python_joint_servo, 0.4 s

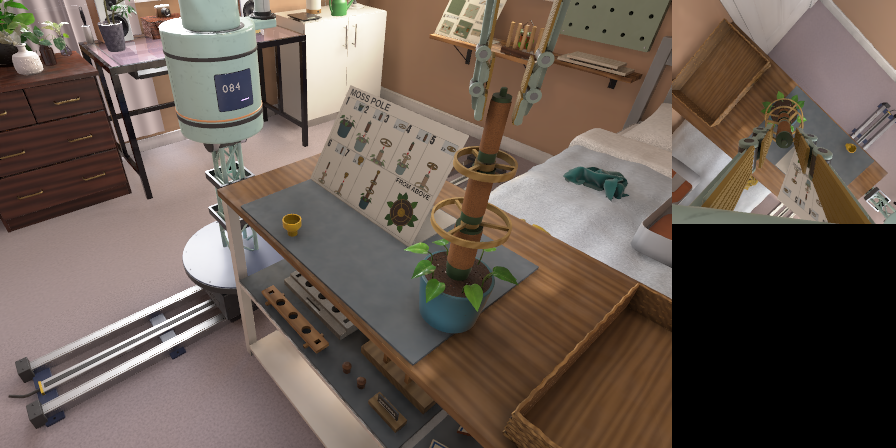R joints 1 55 53 0 72 -126, 1049 -14 463, 0 0 -100, -81 -58 0, 43. Torso joints 317. Camera 1377 -596 698, -62 51 -60, 62 78 2
arm.servo_j([0.014, 0.959, 0.920, 0.001, 1.265, -2.208])
arm.gripper.move(0.043)
torso.move(0.317)

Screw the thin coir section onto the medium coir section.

arm.servo_j([0.015, 0.958, 0.923, 0.001, 1.263, -2.209])
arm.gripper.move(0.015)
